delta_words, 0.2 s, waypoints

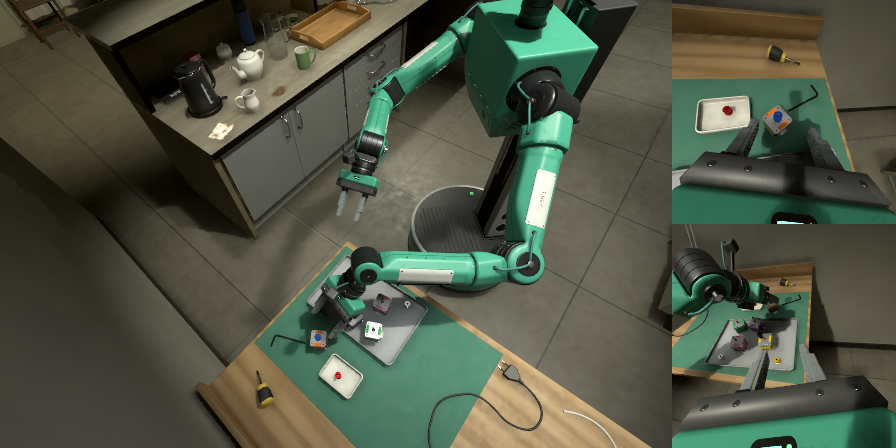R -40 751 559, -36 55 -76, -90 2 44, 45. L -114 845 284, -57 73 -39, -57 -1 82, 71. Camera 1735, -8 81 57, 100 10 0

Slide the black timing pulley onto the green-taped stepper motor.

R away 1 tipaway 0 L right 54 up 3 away 74 tipnear 2 cw 13 tipleft 5 open 9
